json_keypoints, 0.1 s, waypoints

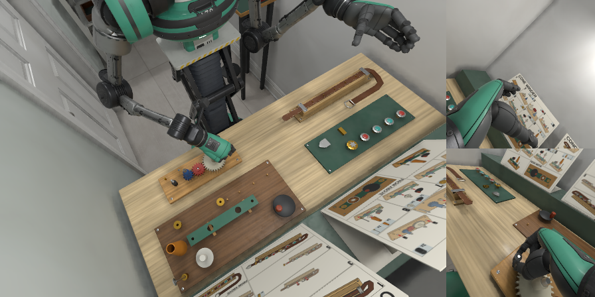R 377 -123 54, -14 29 -95, 90 43 0, 4, tips 16 34 124, 16 60 125, 7 45 63, -10 43 56, -22 42 50. L 486 260 391, 80 -60 -5, -60 -80 -2, 96, tips 15 12 123, 21 -106 124, 4 -106 125, -13 -107 122, -28 -104 102. Base. Camera 684 -247 770, -40 14 -91, 51 86 -9
{"right": {"points": [393.5, -158.4, 167.5, 365.8, -128.1, 54.1, 387.3, -117.9, 54.0], "thumb": [16.5, 33.7, 123.9], "index": [16.1, 59.8, 125.3], "middle": [6.8, 45.2, 63.2], "ring": [-9.8, 43.2, 55.8], "little": [-22.0, 42.0, 50.5]}, "left": {"points": [389.8, 331.3, 397.0, 451.3, 213.2, 390.0, 520.6, 306.2, 392.9], "thumb": [15.1, 12.0, 123.1], "index": [21.1, -105.6, 124.2], "middle": [4.0, -106.2, 125.3], "ring": [-12.6, -106.9, 121.5], "little": [-28.1, -104.4, 102.2]}, "base": [0.0, 0.0, 0.000]}

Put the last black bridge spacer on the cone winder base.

{"right": {"points": [393.5, -158.4, 157.5, 367.5, -127.3, 44.1, 385.6, -118.7, 44.0], "thumb": [18.2, 50.2, 118.3], "index": [18.8, 43.4, 119.0], "middle": [6.8, 45.2, 63.1], "ring": [-10.0, 42.6, 55.6], "little": [-21.7, 42.0, 50.4]}, "left": {"points": [390.0, 330.7, 397.4, 451.5, 212.7, 390.4, 520.9, 305.6, 393.3]}, "base": [-0.3, 0.6, 0.000]}
